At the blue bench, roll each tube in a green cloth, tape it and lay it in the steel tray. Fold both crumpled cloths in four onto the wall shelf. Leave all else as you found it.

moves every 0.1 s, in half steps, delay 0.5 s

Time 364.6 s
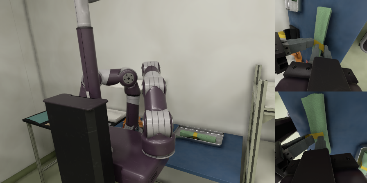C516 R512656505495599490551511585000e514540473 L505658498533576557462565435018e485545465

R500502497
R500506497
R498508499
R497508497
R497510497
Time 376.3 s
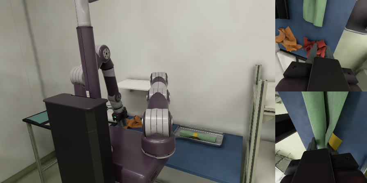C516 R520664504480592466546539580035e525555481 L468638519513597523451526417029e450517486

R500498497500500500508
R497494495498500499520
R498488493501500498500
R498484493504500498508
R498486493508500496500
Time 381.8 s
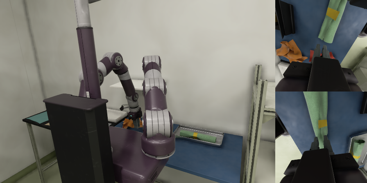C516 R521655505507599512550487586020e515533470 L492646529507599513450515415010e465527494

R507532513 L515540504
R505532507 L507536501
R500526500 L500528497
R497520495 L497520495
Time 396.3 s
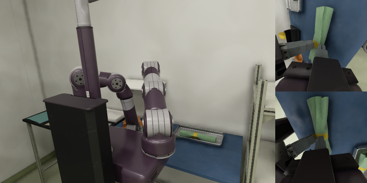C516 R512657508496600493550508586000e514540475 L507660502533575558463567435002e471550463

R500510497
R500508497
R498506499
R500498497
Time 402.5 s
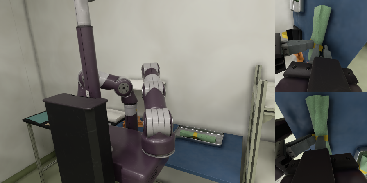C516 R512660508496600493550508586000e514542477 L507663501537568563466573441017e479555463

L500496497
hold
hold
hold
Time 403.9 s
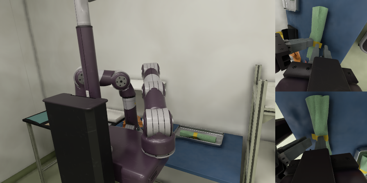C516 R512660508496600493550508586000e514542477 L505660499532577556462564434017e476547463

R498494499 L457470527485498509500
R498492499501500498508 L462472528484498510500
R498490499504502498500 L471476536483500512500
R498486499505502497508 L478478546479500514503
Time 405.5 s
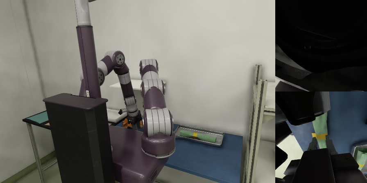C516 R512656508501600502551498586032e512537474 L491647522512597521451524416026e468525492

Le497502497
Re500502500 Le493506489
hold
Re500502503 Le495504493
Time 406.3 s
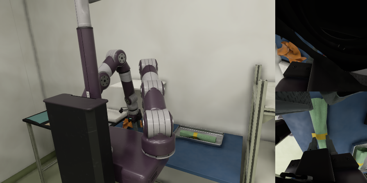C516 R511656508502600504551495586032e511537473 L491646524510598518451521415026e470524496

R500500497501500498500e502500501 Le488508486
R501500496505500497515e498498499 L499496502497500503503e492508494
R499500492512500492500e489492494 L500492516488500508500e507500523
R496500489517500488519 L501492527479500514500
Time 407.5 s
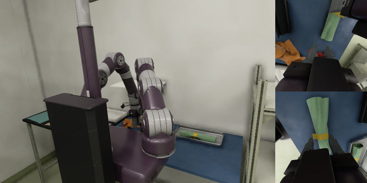C516 R510657506512597520549477584059e506535471 L489644531500600501450501414029e467527499

hold
hold
R501498496
hold
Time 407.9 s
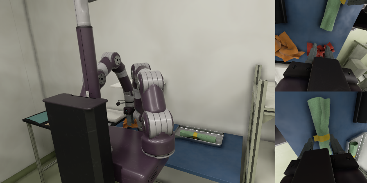C516 R509660505520592534546460579059e502540464 L479642535497600496450495414029e462527503

hold
hold
hold
R500496500500500500494
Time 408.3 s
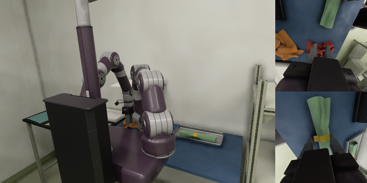C516 R509661505521591536546458579059e501542463 L477642535497600495450494414029e460527503

R502492501501500498487
R502494504 L500498497
R503498505
R506504505
R505510504502500501500
R503512505
R505512504500500500496
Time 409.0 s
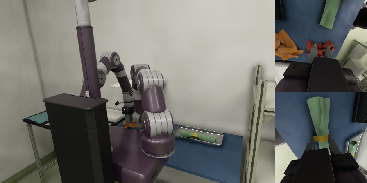C516 R510660505522591536546458578046e501541463 L477642535497600495450494414029e460527503

R505512504
R503512503
R502508504502502501497
R502504501
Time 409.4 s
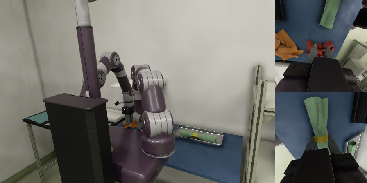C516 R510661507521591536546458578046e502543464 L477642535497600495450494414029e460527503

R501502498
hold
hold
hold
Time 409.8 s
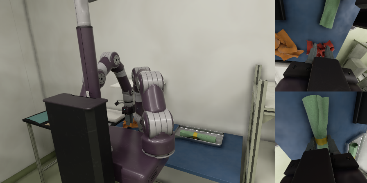C516 R511664508521591536546458578042e502545465 L477642535497600495450494414029e460527503

R500498497500500500497
hold
hold
hold
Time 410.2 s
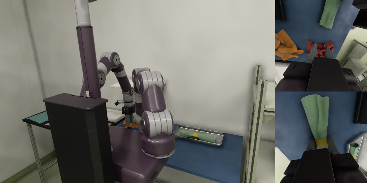C516 R511665508521591536547458578039e503546466 L477642535497600495450494414029e460527503

R501498498501498498494
hold
R501500498500500500500
hold
hold
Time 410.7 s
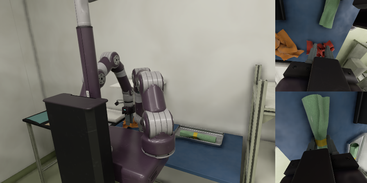C516 R511665508521591536547458578037e503546466 L477642535497600495450494414029e460527503

hold
hold
hold
hold
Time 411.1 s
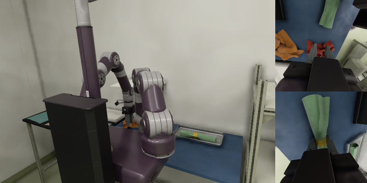C516 R511665508522591537546458578035e503546465 L477642535497600495450494414029e460527503

hold
R501490498
R503482497499500502500
R504478498
R504476498
R504474498
R504478498497500500500
R503486500
R501494498500500500500
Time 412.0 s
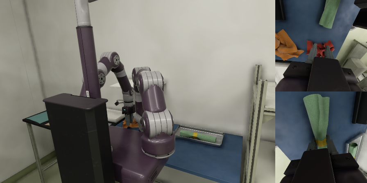C516 R512663508521591536546458578035e503545465 L477642535497600495450494414029e460527503

hold
hold
hold
hold
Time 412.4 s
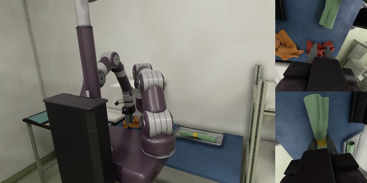C516 R512659508521591535546459579035e504540464 L477642535497600495450494414029e460527503

hold
Re504508483 Le502502501
hold
hold
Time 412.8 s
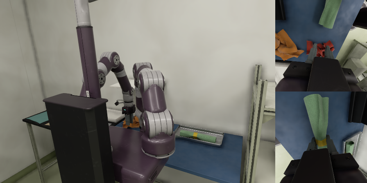C516 R512658509521591535546459579035e504540464 L477642535497600495450494414029e460527503

hold
hold
hold
hold
hold
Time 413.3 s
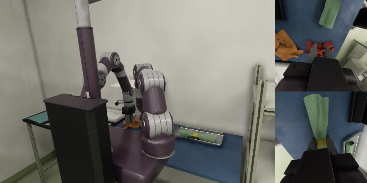C516 R512658509521591535546459579035e504541462 L477642535497600495450494414029e460527503

hold
R515492494
R530484491499500502500
R549476490
R563472492497500500500
R570470492
R571472495
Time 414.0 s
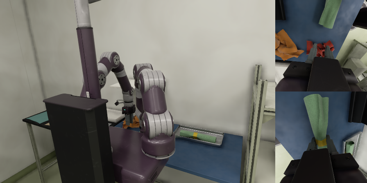C516 R514658508521591535546459579035e505540461 L477642535497600495450494414029e460527503

R571478498497502500500
R573482502
R574488503
R576490505498500499500
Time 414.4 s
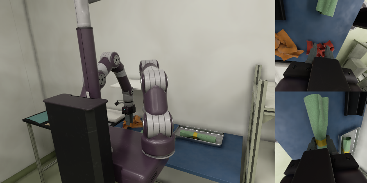C516 R524653507519592534546461580035e512537460 L477642535497600495450494414029e460527503

R579492507497500500500e551500510
R584494511496500502500 L500498497
R587494516
R587496519497500500500
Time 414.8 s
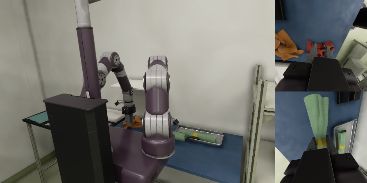C516 R539649508519593532547463580035e522532459 L477642535497600495450494414029e460527503

R586494523497500500500e548522500 Le498502499
R584494526496500502500e537524502
R577494529492500504500e538538497
R574490542490498510500e542542505
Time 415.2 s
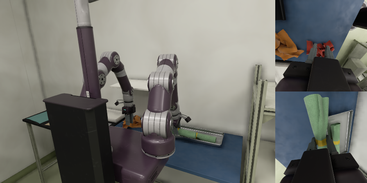C516 R556648510517594530548466581035e534532461 L477642535497600496450495414029e460526503

R569502555e546556514
R563502566499494514500e542560518
R556510555501498506500e532562518
R550514546500500500500e522566520
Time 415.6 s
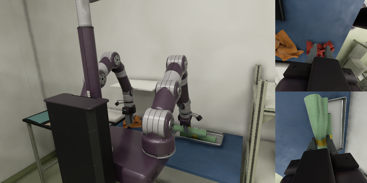C516 R574647514521593530547463580035e544534464 L477642535497600496450494414029e460527503

R538516539500500500500e519568521
R527518530498500499500
R518524519
R508526512
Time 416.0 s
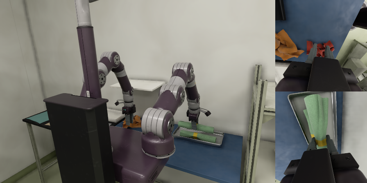C516 R590649525514596525549471582035e553546467 L477642535497600495450494414029e460527503

R502524504
R500518500
R498510499
hold
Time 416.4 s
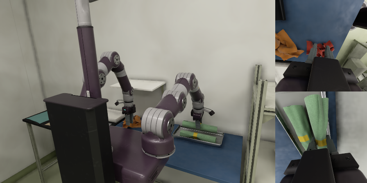C516 R597654532514596523549473583035e557559470 L477642535497600496450494414029e460526503

hold
hold
hold
hold
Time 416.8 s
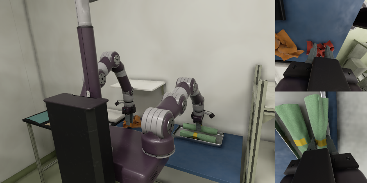C516 R597658533514596524549472583035e557563471 L477642535497600496450494414029e460526503

R500496497
hold
R498496496
R497496497
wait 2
R500500497499498502500
R498502496
R498506496497496500500
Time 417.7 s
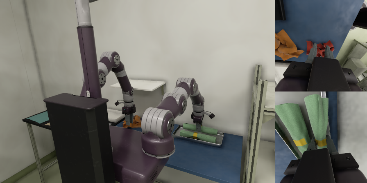C516 R597658533515596524549472583035e557563471 L477642535497600495450494414029e460526503

R498508493497496500500
R498508496497496500500
R498510496497496500500
R498510496
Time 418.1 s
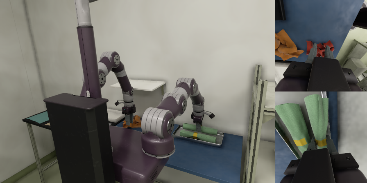C516 R597658533514596523548473583035e557563471 L477642535497600495450494414029e460526503

R500508497
R498508499
R498508499
R498508499
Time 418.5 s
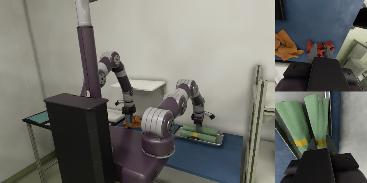C516 R597660533513597521546475585035e558565471 L477642535497600495450494414029e460526503

R498508499
R498498499
R498496496
hold
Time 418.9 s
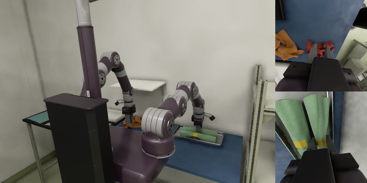C516 R597663532512597521545476586035e558568472 L477642535497600495450494414029e460526503

hold
hold
hold
R498498499500500500510
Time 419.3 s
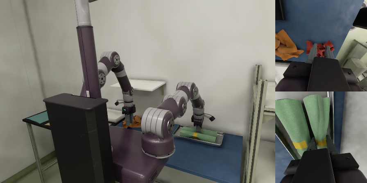C516 R597663532513597521545475586035e558569472 L477642535497600496450494414029e460526503

R500500500500500500507
hold
R498498499500500500504
R497496497
hold
